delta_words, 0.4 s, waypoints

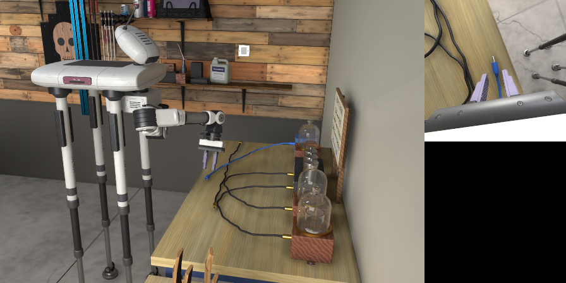R -9 679 1644, -12 93 -34, -93 1 37, 31. Base. Camera 728, 0 32 95, 100 -1 0

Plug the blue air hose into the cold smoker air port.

R left 5 down 37 near 12 tipaway 0 B500500500
